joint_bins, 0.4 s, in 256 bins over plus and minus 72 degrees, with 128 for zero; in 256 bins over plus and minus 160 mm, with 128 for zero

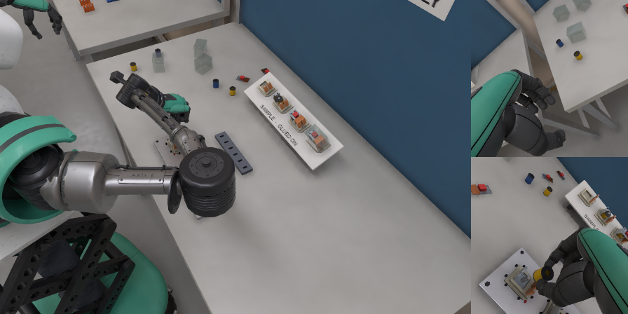R joints 102 58 -99 139 52 -82 87, 410 -126 105, 0 0 -100, 100 -4 0, 8, tips 16 31 124, 15 63 125, 7 44 66, -10 42 58, -21 41 53. L joints 73 116 -60 126 105 -53 -3, 377 413 185, 1 0 -100, -97 26 -1, 39, tips 15 -20 124, 21 -74 125, 4 -74 125, -12 -75 122, -28 -77 109. Torso joints 256. Base. Camera -35 -720 846, 49 40 -77, 65 -76 2

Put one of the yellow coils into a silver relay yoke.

126 124 123 127 122 129 133 0 128 128 128 128 128 128 128 128 128 128 128 128 128 128 128 128 128 128 128 128 128 128 105 128 128 128 128 128 128 128 128 128 128 128 128 128 128 128 128 128 128 128
